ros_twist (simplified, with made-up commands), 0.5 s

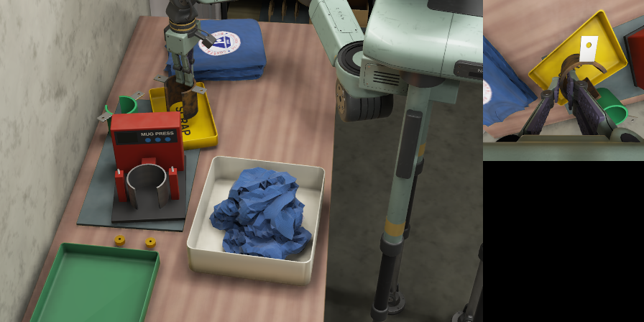R 682 -59 133, 0 0 -100, 17 99 0, 12. Base. Camera 31 1442 1354, 24 -69 -68, -95 -30 -2

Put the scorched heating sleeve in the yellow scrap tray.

twist: {linear: {x: 0.000, y: 0.000, z: -0.055}, angular: {x: 0.00, y: 0.00, z: 0.00}}
gripper: {position: 0.000}
cmd_vel: {linear: {x: 0.000, y: 0.000}, angular: {z: 0.000}}
